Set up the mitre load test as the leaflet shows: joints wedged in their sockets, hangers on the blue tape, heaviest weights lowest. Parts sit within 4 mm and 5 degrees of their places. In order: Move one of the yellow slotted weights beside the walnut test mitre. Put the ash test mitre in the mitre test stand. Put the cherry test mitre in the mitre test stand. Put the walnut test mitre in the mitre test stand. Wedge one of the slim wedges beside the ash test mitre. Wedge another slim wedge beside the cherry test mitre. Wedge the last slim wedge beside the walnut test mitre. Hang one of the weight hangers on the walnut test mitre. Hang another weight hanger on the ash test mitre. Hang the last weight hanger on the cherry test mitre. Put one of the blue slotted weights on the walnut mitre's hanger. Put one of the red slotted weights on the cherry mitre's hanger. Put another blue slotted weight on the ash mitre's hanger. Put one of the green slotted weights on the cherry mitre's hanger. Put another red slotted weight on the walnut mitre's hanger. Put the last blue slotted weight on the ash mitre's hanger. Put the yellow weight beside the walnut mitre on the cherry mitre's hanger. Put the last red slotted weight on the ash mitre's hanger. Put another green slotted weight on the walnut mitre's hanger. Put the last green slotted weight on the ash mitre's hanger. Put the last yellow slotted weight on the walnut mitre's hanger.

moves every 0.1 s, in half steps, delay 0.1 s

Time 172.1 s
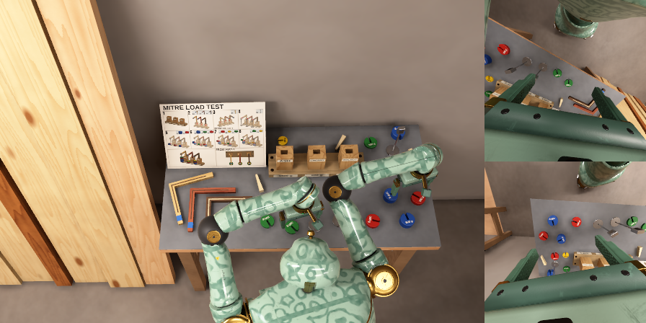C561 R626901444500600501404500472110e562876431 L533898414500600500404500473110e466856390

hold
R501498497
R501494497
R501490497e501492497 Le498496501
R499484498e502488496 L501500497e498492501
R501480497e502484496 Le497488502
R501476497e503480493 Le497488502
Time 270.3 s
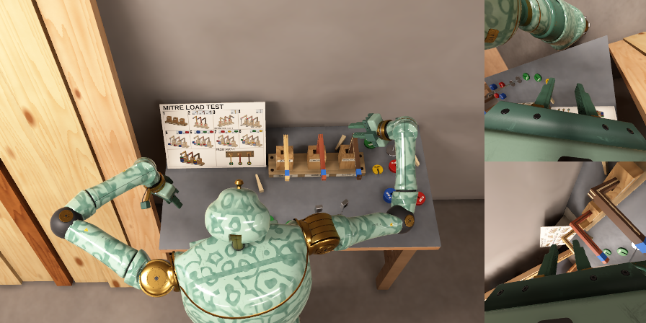C561 R584896500435562543542577451029e612892411 L427914441533594490417534545040e359846394

L541490557473418495500
R500498500 L543490561471418495500
L541496562469418496500e534500543
L539496565469418496500e530514540
L536500569470420493500e530522540
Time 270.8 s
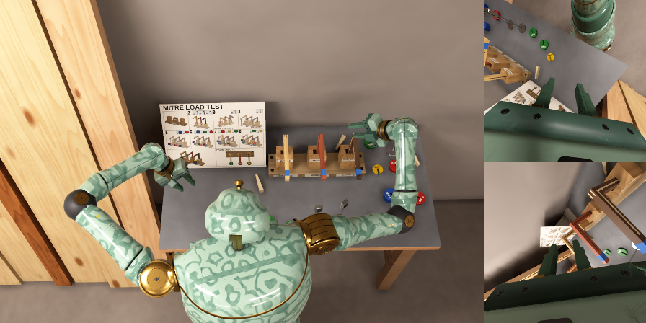C561 R584896500435562543541577451029e612893411 L438912457542590494414538468040e369841406

L535502575466420491500e530532540
L533506576466420491500e531538542
L532508577463422490500e534546540
L531508580463422490500e535554537
L527510580466424491500e540552537
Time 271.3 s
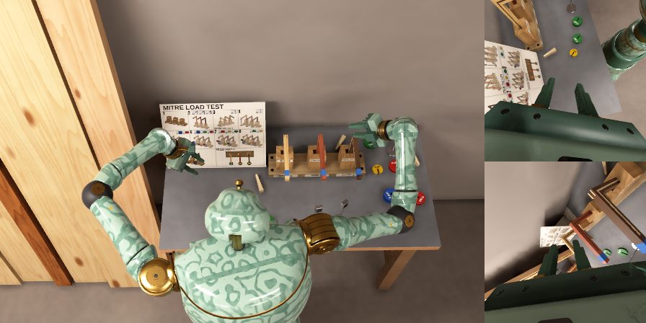C561 R584896500435562543541577451029e612893411 L447913477552585499462522410040e378850418

L522510569471436492500e534548528
L515506547480454494500e527528521
L510506527488472496500
L502500511496488498500
L498502501
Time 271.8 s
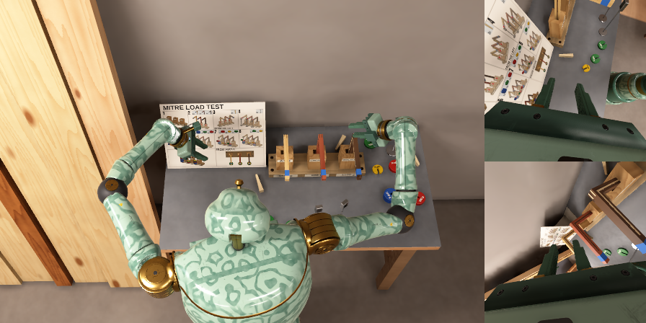C561 R584896500435562543541577451029e612893411 L451915491557582505505502400040e386859424

hold
hold
hold
hold
B500496502
B500488507
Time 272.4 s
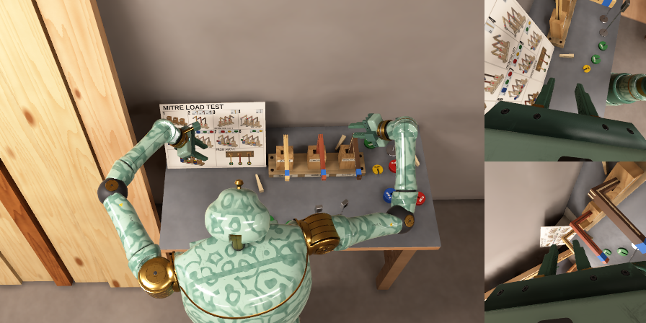C561 R584896500434562543541577451029e612893411 L451915491557582505506503400040e386859424

B500480513
B501472519
B501465523
B501459527
B502455529
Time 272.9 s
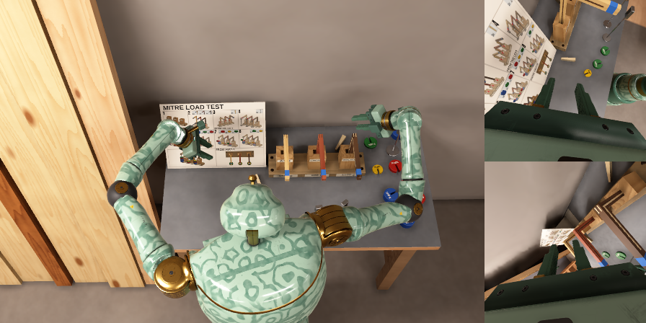C561 R588896509432562539544577454029e620893421 L456915492557582509512503401040e394859422

B502452531
B502451532
B502451532
B502452531
B502457528
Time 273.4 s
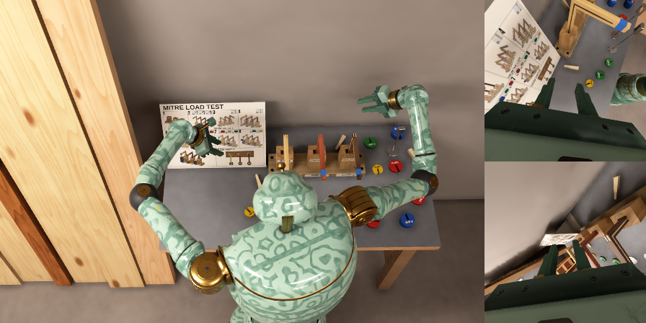C561 R595896528428562531549577459029e636893444 L466915496555582515523503403040e412859419

B502461526
B501468521
B500475516
B500483511
hold
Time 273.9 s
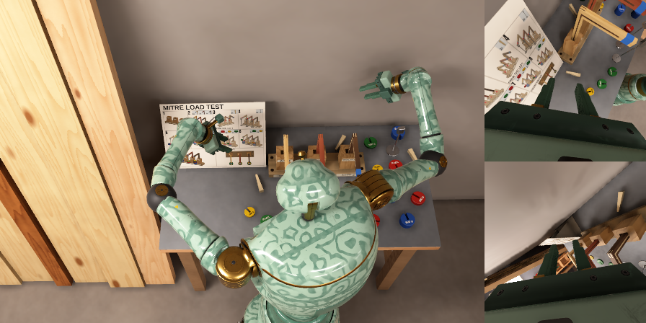C561 R598896541426562525552577463029e647893462 L472915499554582519531503405040e425859419

hold
hold
hold
hold
hold
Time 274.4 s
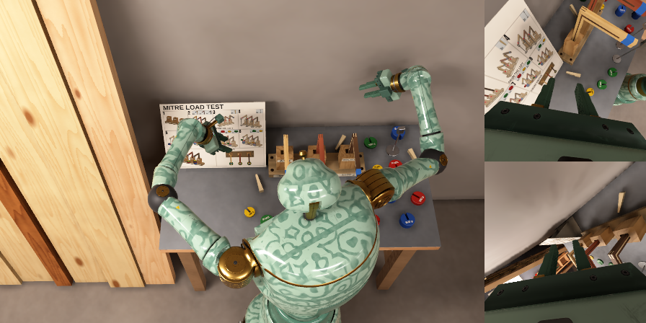C561 R598896542426562525553577464029e647893464 L472915499554582520531503405040e426859418

hold
hold
hold
hold
R490554492493500488500
R482610486483498477500
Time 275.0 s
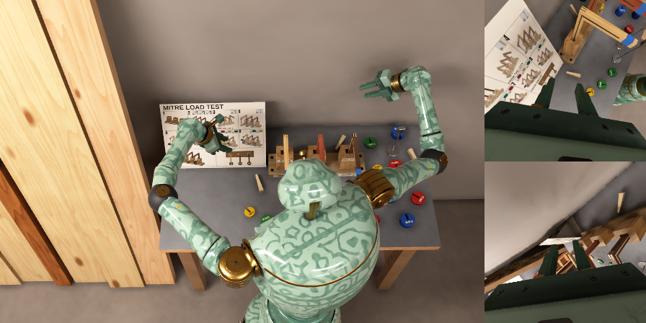C561 R598896542426562525552577464029e647893463 L472915499554582520531503405040e426859418

R477636482479498473500
R478636481480498472500
R478632481480498472500
R478634481479498471500e472528513
R479630482482500471500e463536516
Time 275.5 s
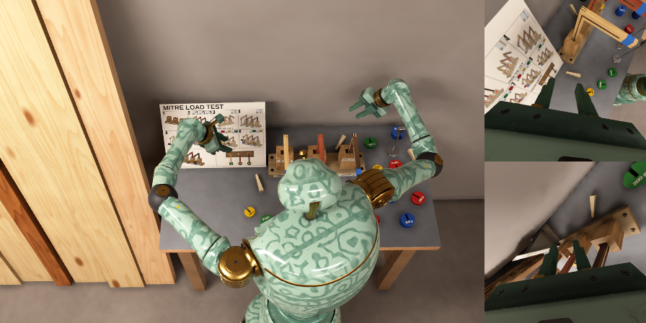C561 R592929537442581511569556454029e644898463 L472915499554582520531503405040e426859418

R479630482482498471500e457540518
R480626484480498472500e449540520
R482618483481500474500e444540521
R485590488487500480500
R490556492493500485500
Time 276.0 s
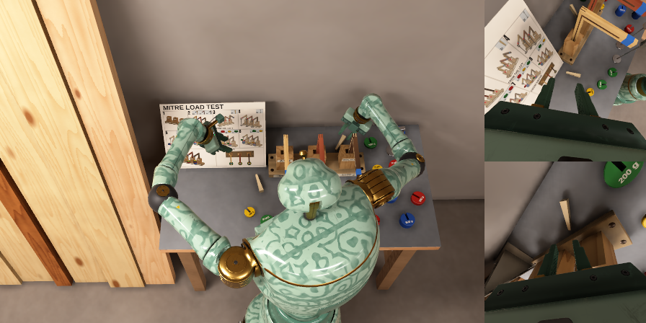C561 R586963533464593494580528447029e632908468 L472915499554582520531503405040e426859418

R497526495
R501508497
R502500499500500500500
hold
hold
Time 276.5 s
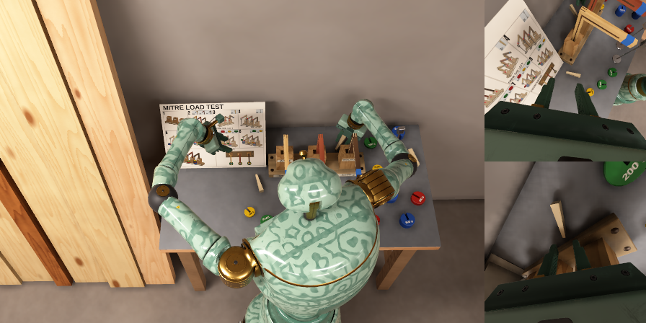C561 R585971532470595491582521447029e628911470 L472915499554582520531503405040e426859418

R496518500
R492534503500502500500
R489542505
R492540505
R494536506
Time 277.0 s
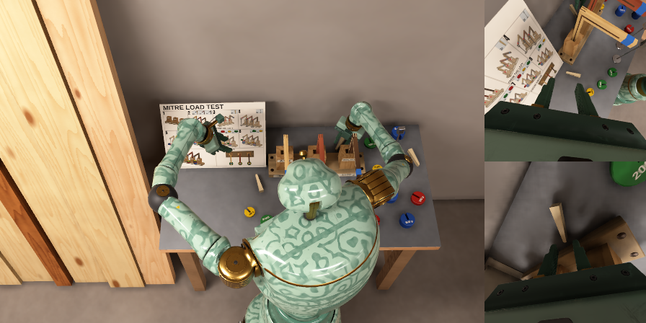C561 R584977532470595490582520446029e624913470 L472915499554582520531503405040e426859418

R496530505
R497522507
R498512504
hold
R500502500
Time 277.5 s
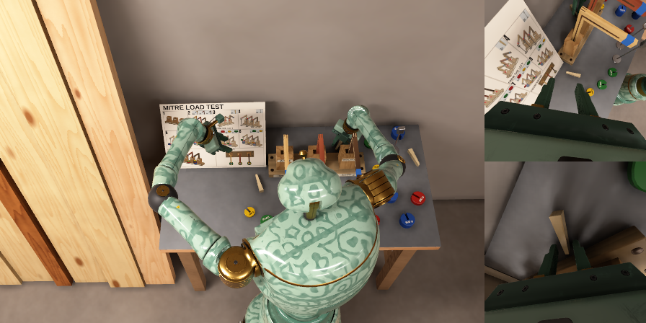C561 R582984534470595490582520446029e619915471 L472915499554582520531503405040e426859418

hold
R500500500500500500471
hold
hold
hold
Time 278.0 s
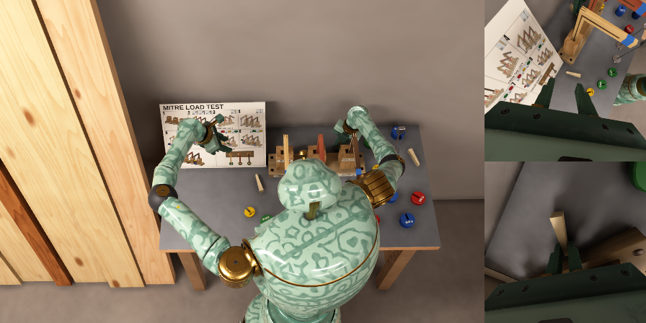C561 R582985534470595490582520446009e619915471 L472915499554582520531503405040e426859418

hold
hold
R501474497
R499448498502500499500
R496424498506498499500
R491408496508496497500
